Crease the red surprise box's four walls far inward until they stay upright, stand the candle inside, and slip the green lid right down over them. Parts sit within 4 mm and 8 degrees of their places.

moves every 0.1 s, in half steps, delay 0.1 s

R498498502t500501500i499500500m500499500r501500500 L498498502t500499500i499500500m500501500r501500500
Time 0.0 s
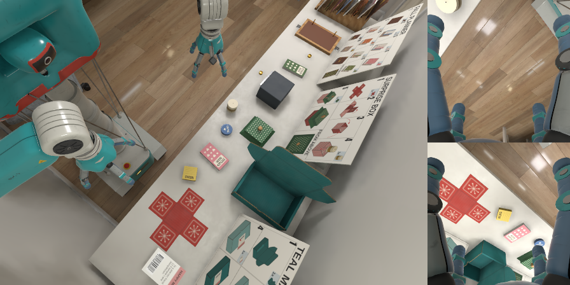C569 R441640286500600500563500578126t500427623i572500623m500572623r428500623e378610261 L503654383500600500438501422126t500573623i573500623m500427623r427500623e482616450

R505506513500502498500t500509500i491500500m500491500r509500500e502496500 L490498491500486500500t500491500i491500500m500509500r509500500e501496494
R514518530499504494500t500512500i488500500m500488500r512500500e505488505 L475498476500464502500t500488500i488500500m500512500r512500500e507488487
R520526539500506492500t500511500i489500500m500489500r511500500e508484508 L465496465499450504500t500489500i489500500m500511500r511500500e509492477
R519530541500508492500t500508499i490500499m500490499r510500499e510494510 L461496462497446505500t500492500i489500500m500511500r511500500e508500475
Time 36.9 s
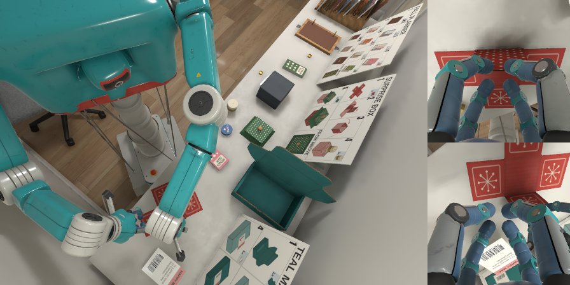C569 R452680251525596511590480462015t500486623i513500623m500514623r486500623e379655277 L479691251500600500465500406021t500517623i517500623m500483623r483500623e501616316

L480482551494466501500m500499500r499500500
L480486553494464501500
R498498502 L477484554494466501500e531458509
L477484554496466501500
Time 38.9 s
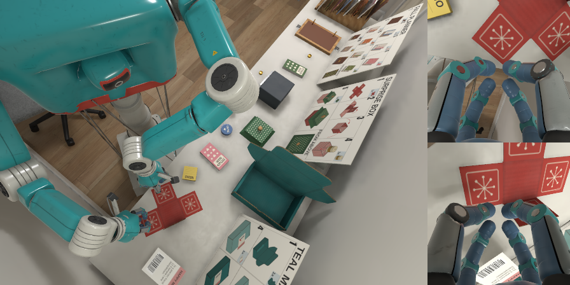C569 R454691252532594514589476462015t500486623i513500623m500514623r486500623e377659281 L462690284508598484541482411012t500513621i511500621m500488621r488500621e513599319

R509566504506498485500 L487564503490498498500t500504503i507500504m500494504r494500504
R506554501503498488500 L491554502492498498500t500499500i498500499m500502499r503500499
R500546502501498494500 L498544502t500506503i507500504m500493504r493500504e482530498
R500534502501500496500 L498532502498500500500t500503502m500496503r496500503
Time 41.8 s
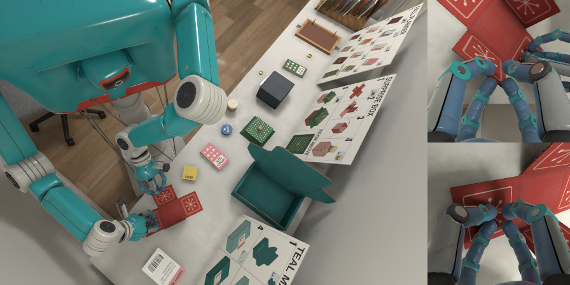C569 R457710252543588519586466463013t500488622i513500623m500514623r487500623e377665286 L462697278530573438532431435012t500515623i514500623m500489621r486500623e497608315

Rr485500505 L527482447517498506500m500498501
Rt500481506 L526484449521500509500m500497501e526476504
Rr484500505 L523492454509502506500e516486504
Rt500481506 L522502458496500501500m500498501
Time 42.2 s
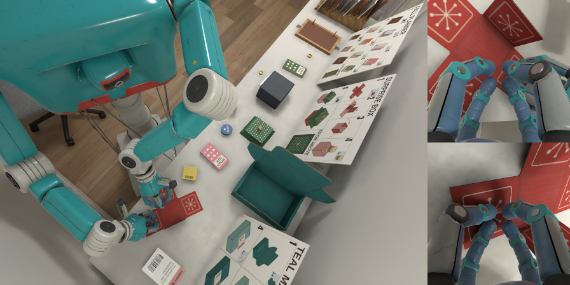C569 R457710252543588519586466463013t500488622i513500623m500514623r487500623e377665286 L468694266527580446535440428014t500515623i514500623m500487622r486500623e502603316

L524514465487500495500
Rr484500505 L523522470483500492500
L519524480485500493500
L514528493491500496500
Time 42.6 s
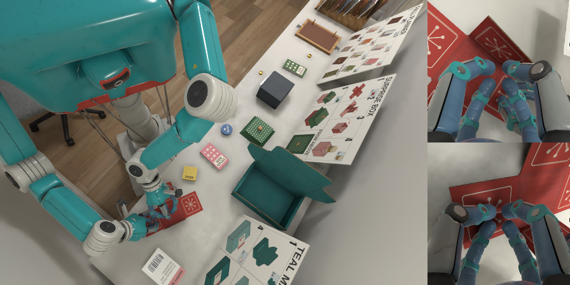C569 R457710252543588519586466463014t500487622i513500623m500514623r487500623e377665286 L473697259530573439532432434015t500515623i514500623m500486623r486500623e503607316

Rr483500505 L509530498498500500500
L507530495506500501500
L506534491509500504500
L507532489511500507500e498518502
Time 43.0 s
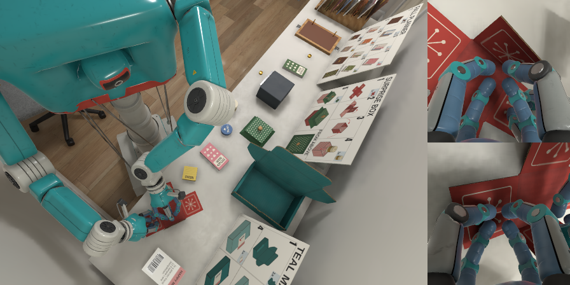C569 R457710252543588519586466463014t500487622i513500623m500514623r487500623e377665286 L475704258530573439532432434015t500515623i514500623m500486623r486500623e502613316

L504520493
Rr482500506
hold
hold
hold
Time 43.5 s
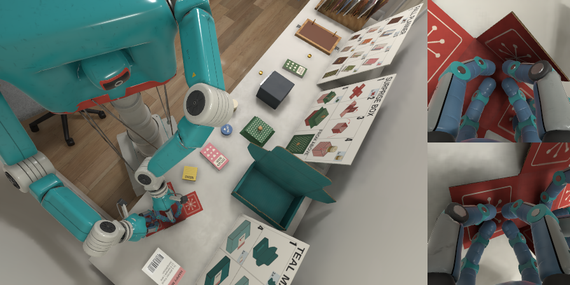C569 R457710252543588519586466463014t500487622i513500623m500514623r487500623e377665286 L476708257528576442534435431015t500515623i514500623m500486623r486500623e502615316

L500494500502500500500
Rr481500506 L500472502507500504500
L496448507515500507500
L492440519523500509500
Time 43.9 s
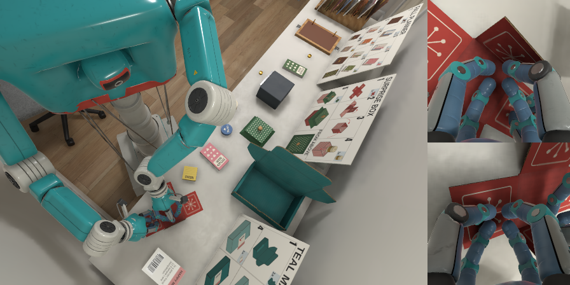C569 R457710252543588519586466463014t500487622i513500623m500514623r487500623e377665286 L476704258527579445535439429015t500515623i514500623m500486623r486500623e503613316

L487440528528500513500
L484442535532500513500
R495516505t500482507r480500506 L483448537531498515500e523452509
R495498505 L499468524523488517500e524472510
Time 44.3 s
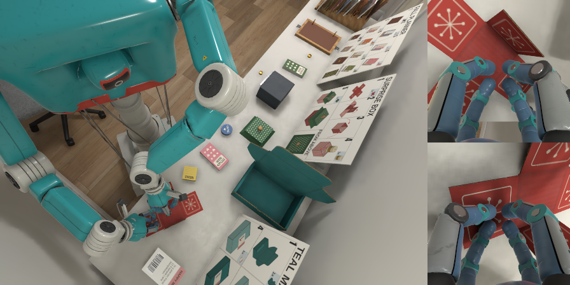C569 R457710252543588519586466463014t500487622i513500623m500514623r486500623e377665286 L472691265518591463540458418015t500515623i514500623m500486623r486500623e508600317

R493478505502502502500t500483506 L517490508514478520500
R488482499505512507500 L525500499510474521500
R486490497506524512500t500498500r497500501 L525500499508474520500
R486496497507530514500t500511496r507500498 L524500501508474520500
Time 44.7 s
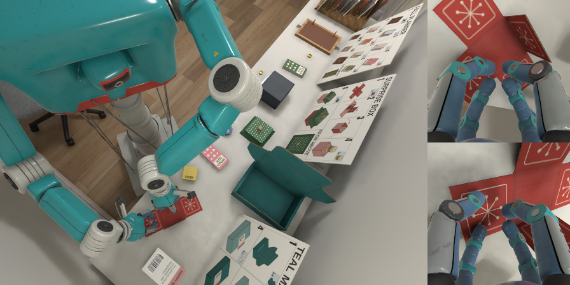C569 R456707252541589519585470457030t500471628i513500623m500514623r470500628e376665286 L475689267509596475558474422015t500515623i514500623m500486623r486500623e515598319

R489498495508532512500t500514496r512500497 L524500501508474520500
R489496495508530512500t500511496r513500496 L524502501508474520500
R488496497507530514500t500506498r510500497 L526504504510474519500
R490498498507530514500 L524508503510472519500
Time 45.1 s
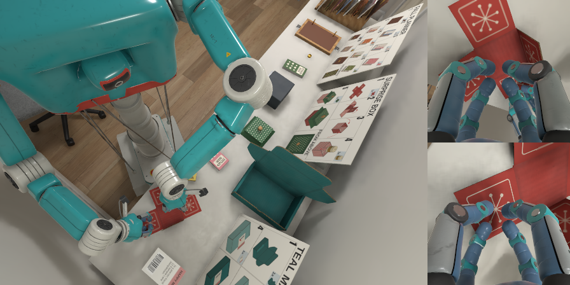C569 R453707251536592515575481436017t500484624i513500623m500514623r481500625e376665286 L481690267498598482575489435015t500515623i514500623m500486623r486500623e523601323

R489498495507530514500 L524514501508472520500
R489498495507530514500r502500499 L524522501508474520500
R489498495505530513500 L526532502508474520500
R488500497505530513500 L524546501508476518500
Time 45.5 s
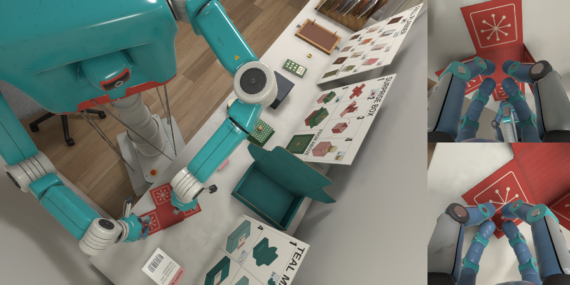C569 R450708249529595512559492420015t500486623i513500623m500514623r485500624e377665287 L486695268486598487587506451015t500515623i514500623m500486623r486500623e529607326

R488502497508528512500 L522552503507478516500
R492502498505518507500 L512534503504486511500
hold
L500498502
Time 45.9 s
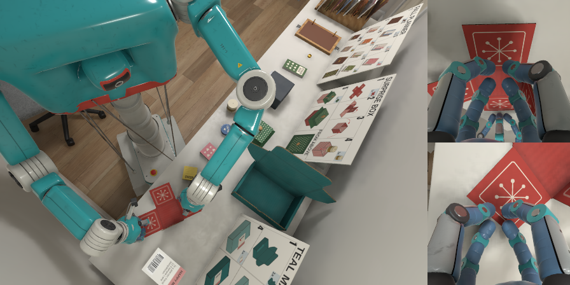C569 R448708248524596511545499411015t500486623i513500623m500514623r486500623e379665287 L490704268478597489592517464015t500515623i514500623m500486623r486500623e532616329

hold
hold
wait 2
L500498500
hold
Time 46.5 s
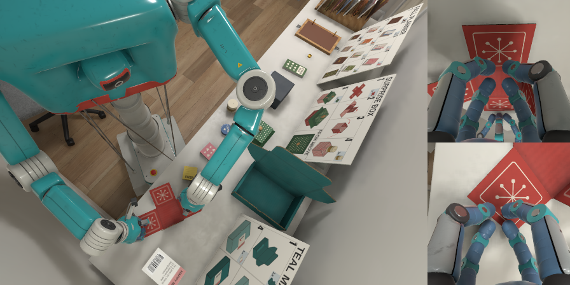C569 R448708249524596511545499411015t500486623i513500623m500514623r486500623e378665287 L490704268478597488592516464015t500515623i514500623m500486623r486500623e532616329

hold
hold
R498510502502504500500 L502520502502498502500
R498520500502506502500 L503540503502494502500
R498516500 L503542503
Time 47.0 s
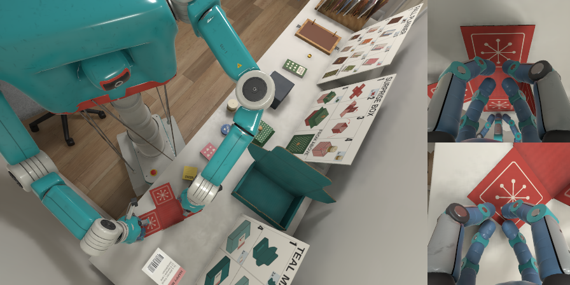C569 R448710249524596511544500410015t500486623i513500623m500514623r486500623e379665287 L490707268477597489592518465015t500515623i514500623m500486623r486500623e531620329

L500530500
Rr498500501 L500516500
L498514502
hold
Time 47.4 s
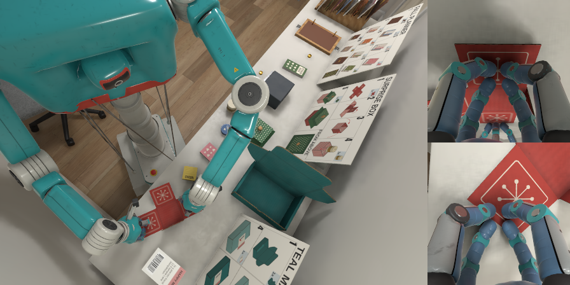C569 R448711249524597511543499410015t500486623i513500623m500514623r487500623e379665287 L491711268478597488593517467012t500512622i512500622m500486623r486500623e530622329

Rt500499500r497500501 Lt500504502i503500502
R500504502
R505502503502502500500 Lt500505503i504500503
R513502505502504500500 Lt500506503
R511500505r497500501 Li505500503
R507502504 Lt500507504
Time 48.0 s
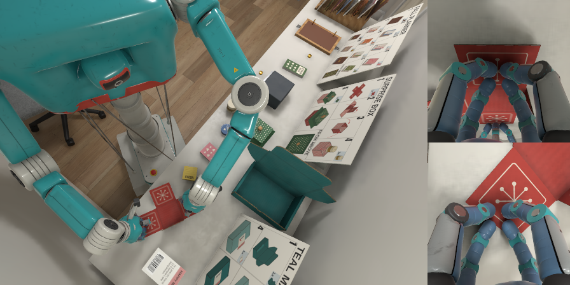C569 R449711249524597511541500409015t500486623i513500623m500514623r485500623e380665288 L491711268478597488593517467012t500512622i512500622m500486623r486500623e530622329

Rr499500501 Li506500503
Rr500500501 Lt500508504
R502502500501500496500r501500501 Li507500504
R500500500507500485500 Lt500509504
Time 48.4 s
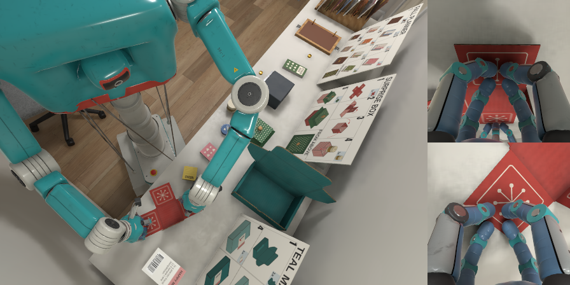C569 R450711249524597511541500409016t500485623i513500623m500514623r483500623e380665288 L491711268478597488593517467012t500512622i512500622m500486623r486500623e530622329

R497494497513500472500r502500501 Lt500510504i508500504
R497484497516500465500
R498472500517500463500r504500500 Lt500511505i509500504
R504462501516500465500r505500498 Li510500504
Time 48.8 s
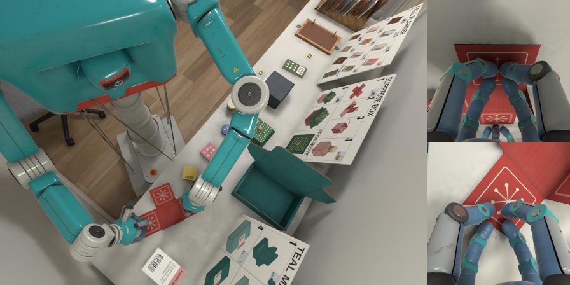C569 R449708249543588519541500409016t500485623i513500623m500514623r481500626e376667289 L491711268478597488593517467012t500512622i512500622m500486623r486500623e530622329

R509460504516500467500r508500497 Lt500512505
R521458509513498470500r510500496 Li510500504
R531462515509498479500r511500496 L497514503t500512505i511500504
R548472521r511500496 Lt500513505
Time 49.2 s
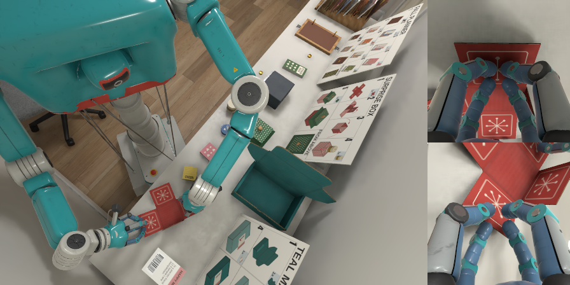C569 R451699250561575527541500409016t500485623i513500623m500514623r484500624e373669291 L491711268478597488593517467013t500513622i513500623m500486623r486500623e530622329

R558480525499500504500
R556484525493500515500r498500501 Li511500504
R554488525489498520500r496500502 Lt500513505
R548496521486488509500r494500503 Lt500514505
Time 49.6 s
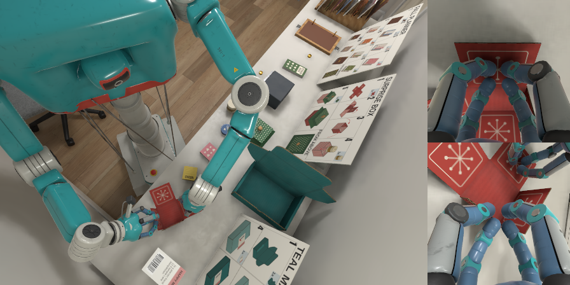C569 R462694255557578525542499409015t500485623i513500623m500514623r493500620e380667291 L491711268478597488593517467013t500513623i513500623m500486623r486500623e530622329

R545504520482476496500r493500503 Li512500504
R535508516482470490500r493500503
R528510511480470489500r493500503 Lt500514505
R519510506480470487500r494500503 Lt500514505i512500504
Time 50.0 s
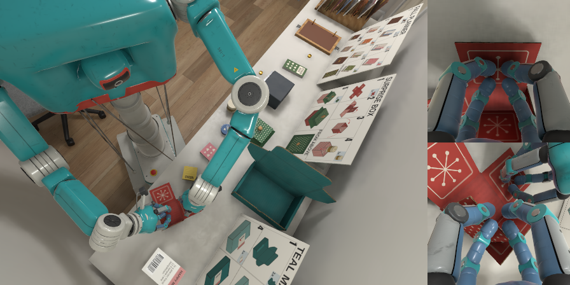C569 R471696259554580525557487419015t500485623i513500623m500514623r488500622e386665290 L490711268478597488593517467014t500513623i513500623m500486623r486500623e530622329

R511508505481470485500r496500502 Lt500515505
R508508502481472485500r497500501
R506510501480472487500
R504514501482472488500r499500500 Li512500504
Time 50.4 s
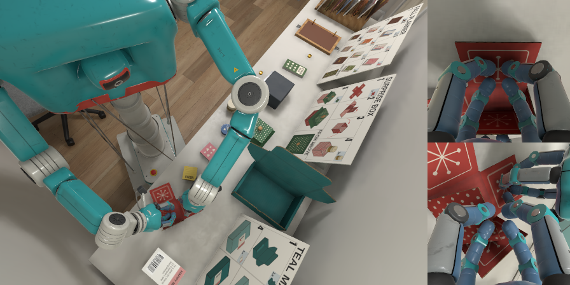C569 R474698260557578525571469437016t500485623i513500623m500514623r483500624e386664290 L490711268478597488593517467014t500514623i514500623m500486623r486500623e530622329

R502518498482474488500
R495524497490484491500r501500500
R485528493497494497500r501500499
R480526489r501500499
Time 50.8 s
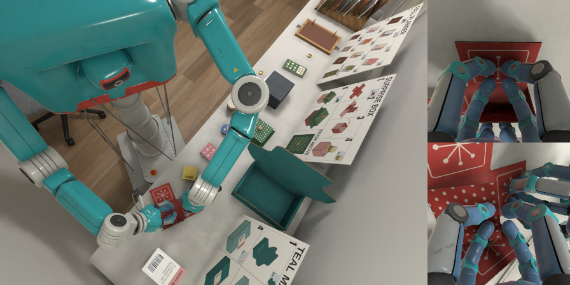C569 R473703260558577527577458452016t500485623i513500623m500514623r484500624e385665290 L490711268478597488593517467014t500514623i514500623m500486623r486500623e530622329

R478522489r501500499 L499512504t500514505i512500505
R485514493 L498494502502502502500
L498478500t500513504
L505480503503488503500t500508502i508500502
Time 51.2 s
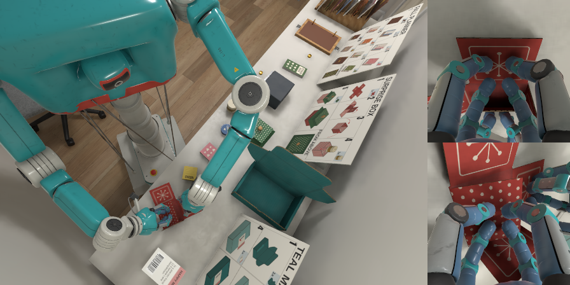C569 R469707258558577527577458452015t500485623i513500623m500514623r486500623e382666290 L490710268477597489592518466023t500522626i521500626m500486623r486500623e530621329

L509488506505474503500t500495499i496500498
L510494509507470504500t500489497i491500496
L511496507507468504500t500489496i490500496
R500498502 L513498507507468504500
